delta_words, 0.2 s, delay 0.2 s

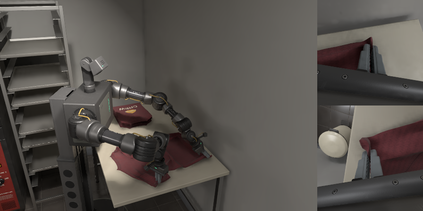R 6 1041 1177, 0 100 0, -78 0 62, 5. L 339 1049 1434, 67 75 -2, -4 0 -100, 4. Base. Camera 1079, 0 43 90, 100 -1 0

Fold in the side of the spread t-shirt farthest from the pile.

R near 1 cw 1 open 1 L right 1 up 1 tipaway 0 open 2
